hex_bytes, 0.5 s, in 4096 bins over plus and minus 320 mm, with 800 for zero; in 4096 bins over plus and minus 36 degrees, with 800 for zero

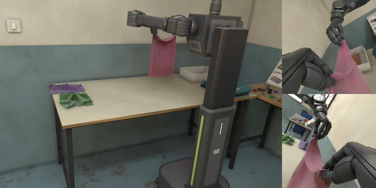R 289 210 1996, -38 91 -19, -92 -38 2, 0, tips 11 31 105, 17 44 106, 2 44 106, -10 39 102, -24 40 92. L 129 210 1918, 37 91 19, -55 38 -74, 2, tips 11 -31 105, 14 -46 106, 3 -46 106, -11 -39 102, -23 -40 92. Base. Camera 658, 2 36 93, 100 -6 0

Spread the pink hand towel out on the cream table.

80780E805800800800FFF8008008008008008008008008008008008008008008007FA80E7FA806803800FFF8008008008008008008008008008008008008008008007FF7FD800
